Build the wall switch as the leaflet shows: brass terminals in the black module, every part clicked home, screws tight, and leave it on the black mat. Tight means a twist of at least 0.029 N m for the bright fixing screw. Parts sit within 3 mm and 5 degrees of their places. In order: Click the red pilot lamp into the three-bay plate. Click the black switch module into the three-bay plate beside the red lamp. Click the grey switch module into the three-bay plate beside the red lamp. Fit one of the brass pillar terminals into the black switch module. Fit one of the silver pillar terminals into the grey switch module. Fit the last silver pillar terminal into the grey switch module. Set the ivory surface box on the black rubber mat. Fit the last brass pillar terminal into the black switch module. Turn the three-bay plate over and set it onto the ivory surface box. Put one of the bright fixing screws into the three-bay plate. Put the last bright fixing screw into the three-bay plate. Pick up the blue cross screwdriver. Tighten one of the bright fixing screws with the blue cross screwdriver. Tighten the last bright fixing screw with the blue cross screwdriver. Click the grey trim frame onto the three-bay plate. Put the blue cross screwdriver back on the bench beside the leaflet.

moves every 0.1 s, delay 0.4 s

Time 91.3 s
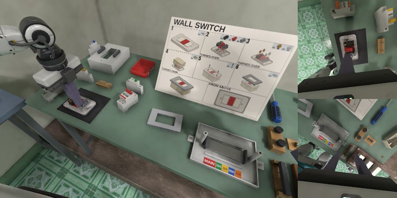C548 R578581297500600500596500526058e633522246 L411605321500600501523499597000e369535259 E501548

hold
hold
hold
hold
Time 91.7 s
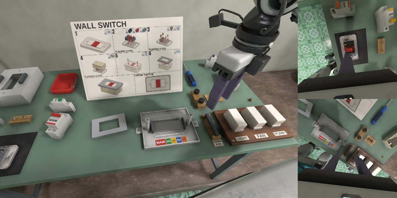C548 R543581324500600500576500565058e614522301 L381605275500600500480500598000e369535201 E476548

hold
hold
R507502513499504500527e503500497 L500491500
R515503527499508500500 L500477500
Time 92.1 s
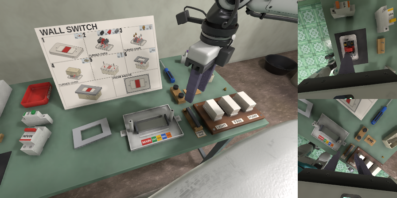C548 R536581327500600500571500570058e608522310 L378605266500600500472500596000e372535191 E471548

R521505539500511500500 L501461500
R526507546501514500500 L505455497
R528507551501515500500 L517461490
R529507553500515500500 L530471481e502490489
R529507553501515499500 L536483477
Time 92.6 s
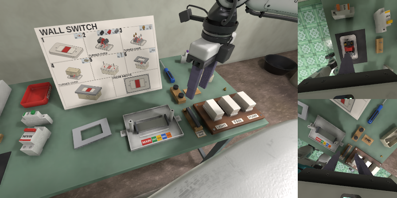C548 R540582334500600499576501565082e610524308 L378598266500600500472500596000e372533191 E471548

R529506553501516499500e490495509 L536492477
R528506553501516499500e486491511 L531496480
R528508553501515500500 L524498485
R526512549502515499500 L513499492
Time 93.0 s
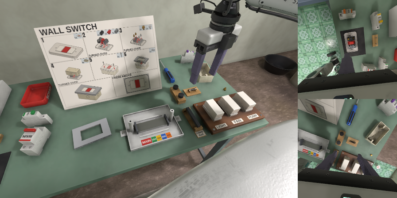C548 R552585357499600499589501546085e609525310 L387582260499600501472499596000e373529187 E471548

R522517542502515499500 L504500497
R514523527501513499500
R506526513501510500500
R501518504501506500500
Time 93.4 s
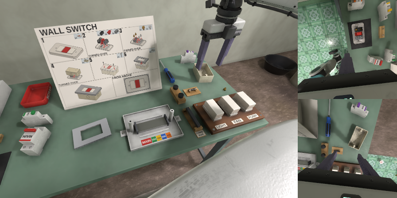C548 R566589382500600499598501521085e601523316 L400581252499600501472499596000e373529183 E471548

R500506501
hold
hold
hold
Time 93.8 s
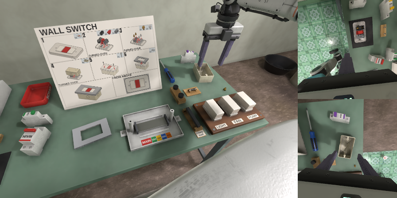C548 R570598389500600499600500506085e597525319 L400581252500600500472500596000e373529183 E471548

hold
hold
hold
hold
hold
